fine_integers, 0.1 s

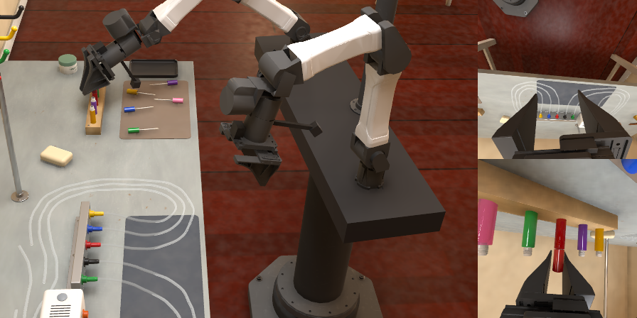R 707 -191 81, 86 25 -44, -27 96 1, 20. L 361 360 197, 27 2 -96, -9 100 0, 75. Camera 712 1489 1163, -21 -76 -62, -97 22 5
70700,-19123,8094,-2710,20142,1864,2029,36090,36021,19729,-1218,28601,175,7500

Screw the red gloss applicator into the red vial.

70589,-18766,7991,-2404,20085,1184,2030,36106,36008,19728,-1223,28606,181,7500
